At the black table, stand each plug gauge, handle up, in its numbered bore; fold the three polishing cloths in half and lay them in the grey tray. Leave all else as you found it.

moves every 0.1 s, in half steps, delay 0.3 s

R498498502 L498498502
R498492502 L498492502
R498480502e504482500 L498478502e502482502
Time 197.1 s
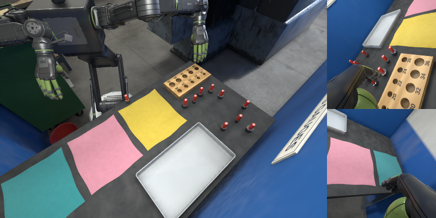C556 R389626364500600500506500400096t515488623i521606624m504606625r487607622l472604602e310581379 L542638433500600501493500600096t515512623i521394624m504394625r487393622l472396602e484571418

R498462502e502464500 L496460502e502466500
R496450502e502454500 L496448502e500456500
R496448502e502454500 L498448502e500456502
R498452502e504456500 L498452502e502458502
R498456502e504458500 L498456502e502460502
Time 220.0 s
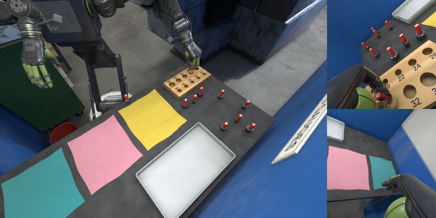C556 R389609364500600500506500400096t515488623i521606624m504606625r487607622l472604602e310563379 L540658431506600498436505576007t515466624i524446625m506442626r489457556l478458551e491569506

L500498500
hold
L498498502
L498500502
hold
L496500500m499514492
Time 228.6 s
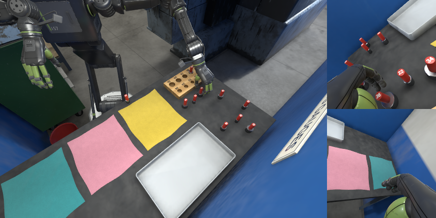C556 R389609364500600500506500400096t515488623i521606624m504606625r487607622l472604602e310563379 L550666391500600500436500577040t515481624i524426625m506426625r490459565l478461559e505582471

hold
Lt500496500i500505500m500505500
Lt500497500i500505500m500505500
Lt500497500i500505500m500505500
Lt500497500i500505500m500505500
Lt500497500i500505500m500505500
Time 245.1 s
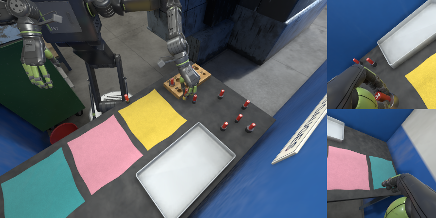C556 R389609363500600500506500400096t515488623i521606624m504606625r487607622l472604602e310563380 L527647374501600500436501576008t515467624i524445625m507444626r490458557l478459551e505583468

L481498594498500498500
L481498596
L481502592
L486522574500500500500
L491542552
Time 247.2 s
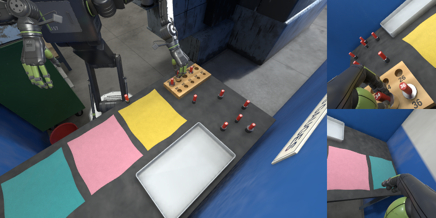C556 R389609364500600500506500400096t515488623i521606624m504606625r487607622l472604602e310563379 L520657415503600498435504576008t515467624i524446625m507444626r490458556l478459551e495571499

L498500502
Lt500481494i498508497r500499499
L498498502
L498498502
L498500502
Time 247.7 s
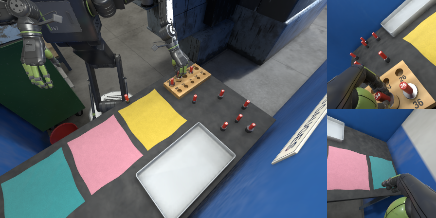C556 R389609364500600500506500400096t515488623i521606624m504606625r487607622l472604602e310563379 L521658415505600498435505576008t515467624i524446625m507444626r490458556l478459551e495572499

L498500502
L498500502
L498500502
L498500502
L496502502
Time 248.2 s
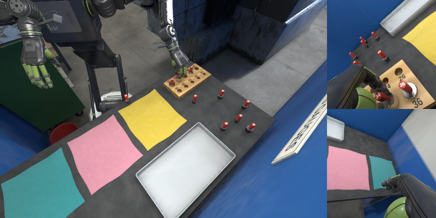C556 R389609364500600500506500400096t515488623i521606624m504606625r487607622l472604602e310563379 L521659415506600498435505576008t515468624i524445625m507444626r490457556l478459551e495572499

L496502502
L498504502
L498504502
L496504500
L496502502
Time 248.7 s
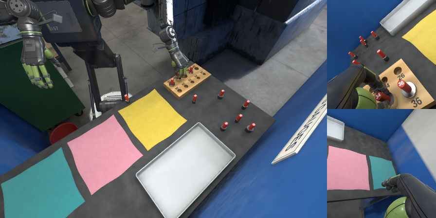C556 R389609364500600500506500400096t515488623i521606624m504606625r487607622l472604602e310563379 L521660415506600498435505576008t515467624i524445625m507443626r490457556l478459551e496573499

L498502502
L498500502
L498500502
hold
L496500502
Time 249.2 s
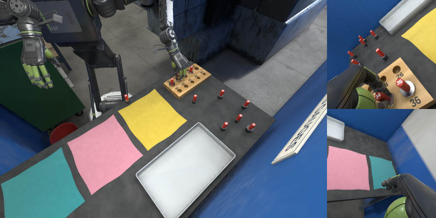C556 R389609364500600500506500400096t515488623i521606624m504606625r487607622l472604602e310563379 L521662415506600498435505576008t515467624i524445625m507443626r490457556l478459551e496574498

hold
L498500502
L498500502
hold
L496500502
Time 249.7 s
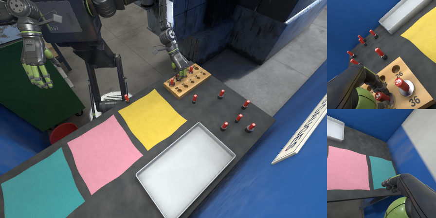C556 R389609364500600500506500400096t515488623i521606624m504606625r487607622l472604602e310563379 L521663415506600498435505576008t515467624i524445625m507443626r490457556l478459551e496574498

hold
L498496502
hold
hold
hold
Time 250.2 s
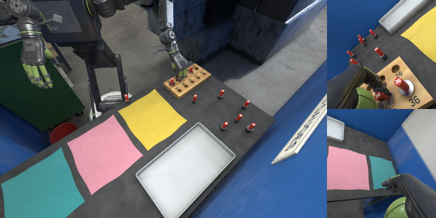C556 R389609364500600500506500400096t515488623i521606624m504606625r487607622l472604602e310563379 L521664415506600498435505576008t515467624i524445625m507443626r490457556l478459551e497575498

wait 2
Lt501484494i498508497m499510495
Lt500492498i499503499m499505498
L496498502t500501500i500499500m500499500
Lt500503500i500497500m500497500
Lt500504500i500496500m501496500
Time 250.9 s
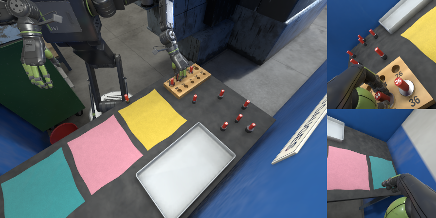C556 R389609364500600500506500400096t515488623i521606624m504606625r487607622l472604602e310563379 L521664415506600498435505576008t515467624i524445625m507443626r490457556l478459551e497574498

L498498502t500513500i501485500m500486499r500501502l500501502
Li500482499m500483498r500502506l500501503
Lt501508500i500487499m500488499r500501505l501503504
Li499495500m500496500r500501503l501501505
Lm500501501r500502504
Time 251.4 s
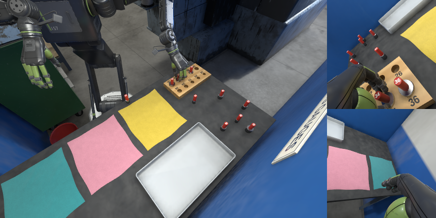C556 R389609364500600500506500400096t515488623i521606624m504606625r487607622l472604602e310563379 L521664415506600498435505576027t514476624i524435626m507433626r490458557l478459552e497574498

Ll500500503
Lr500501503
Lr500500502l500500502
hold
Lr500499501
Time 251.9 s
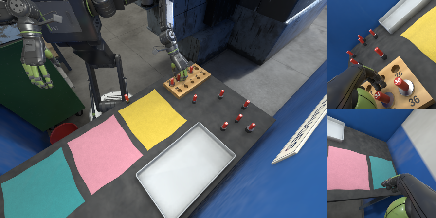C556 R389609364500600500506500400096t515488623i521606624m504606625r487607622l472604602e310563379 L521664415506600498435505576040t515481624i523426625m507426625r490461564l479461558e497574498

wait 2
L498488502
L498478502
L498466502
L498454500
L504444490500500502500
L513442474
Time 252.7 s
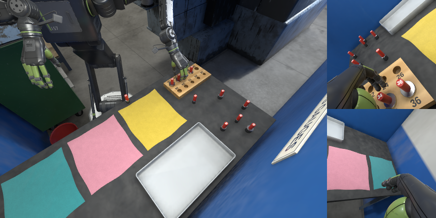C556 R389609364500600500506500400096t515488623i521606624m504606625r487607622l472604602e311563379 L521661415506600498435505576040t515481624i523426625m507426625r490460566l479461560e496573498

L525460451502500502500
L534484431502500502500
L538496423500500504500
L540498421
L540498425500500502500
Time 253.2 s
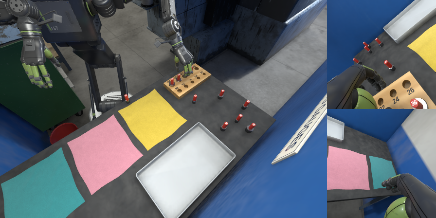C556 R389609364500600500506500400096t515488623i521606624m504606625r487607622l472604602e311563379 L525649407504600499435503576040t515481624i523426625m507426625r490460566l479461560e496568496

L538496425502500502500
L534502433
L528512443500500500500
L519524463
L511530482
